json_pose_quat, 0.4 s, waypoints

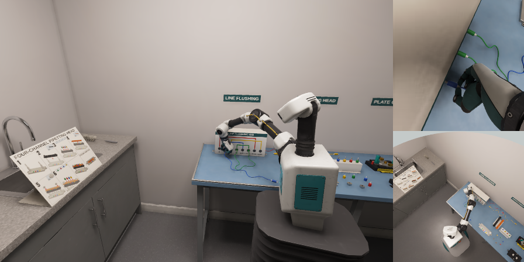R 423 -643 39, 40 -21 -89, -92 -7 -39, 0, tips 17 36 106, 19 54 108, 7 44 67, -10 42 60, -21 40 55. Base. Camera 229 795 746, 27 -90 -34, -96 -28 0
{"arm": {"position": [0.423, -0.643, 0.039], "rotation": [0.066, -0.698, 0.678, -0.220], "gripper": 0.000, "thumb": [0.017, 0.036, 0.106], "index": [0.019, 0.054, 0.108], "middle": [0.007, 0.044, 0.067], "ring": [-0.010, 0.042, 0.060], "little": [-0.021, 0.040, 0.055]}, "base": [0.000, 0.000, 0.000]}

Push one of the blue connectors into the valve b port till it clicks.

{"arm": {"position": [0.423, -0.647, 0.039], "rotation": [0.007, -0.676, 0.679, -0.285], "thumb": [0.018, 0.040, 0.105], "index": [0.019, 0.051, 0.107], "middle": [0.007, 0.044, 0.066], "ring": [-0.011, 0.042, 0.059], "little": [-0.021, 0.040, 0.054]}}
